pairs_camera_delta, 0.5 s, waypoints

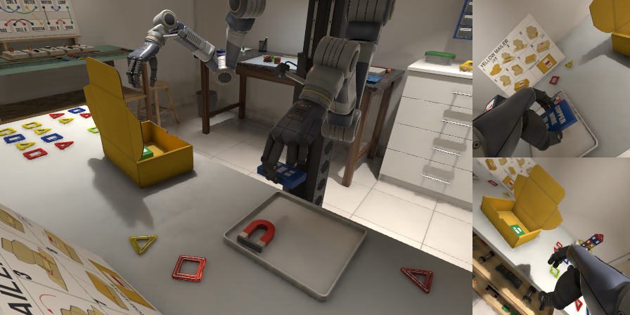R -313 -251 1022, -11 94 33, -47 24 -85, 57, tips 15 11 124, 23 82 125, 6 83 125, -10 40 66, -21 39 59. L 91 25 592, -4 89 46, 68 -31 66, 44, tips 15 -18 124, 24 -77 125, 7 -77 125, -10 -42 56, -22 -42 51. Base. Camera 1209, 3 -88 -47

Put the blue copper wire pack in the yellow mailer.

R: position x=+0 y=+0 z=+0 thumb thumb_x=+0 thumb_y=+0 thumb_z=+0 middle middle_x=+0 middle_y=+0 middle_z=+0 ring ring_x=+0 ring_y=-1 ring_z=+0 little little_x=+0 little_y=+0 little_z=+0 | L: position x=-99 y=-34 z=+53 rotation rx=+0.0 ry=+1.1 rz=+0.9 grip=-15 thumb thumb_x=+3 thumb_y=-29 thumb_z=-7 index index_x=-2 index_y=+15 index_z=-3 middle middle_x=-1 middle_y=+15 middle_z=-4 ring ring_x=+0 ring_y=+0 ring_z=+0 little little_x=+0 little_y=+0 little_z=+0 | base forward=+0 left=+0 turn_left=+0.0
